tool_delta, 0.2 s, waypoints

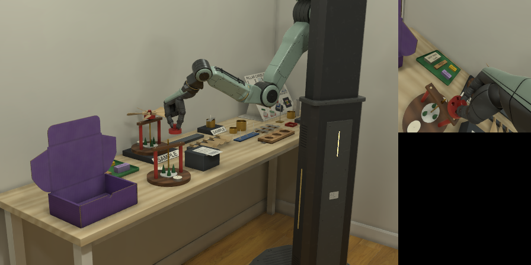R -95 505 1935, 1 100 0, -81 1 59, 2, tips 20 42 149, 21 71 150, 8 54 76, -13 52 67. Base. Camera 735, 0 27 96, 100 0 0

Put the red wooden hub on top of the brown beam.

R531507501500501500498t501510497i502491497m500500500r500500500 B500500500
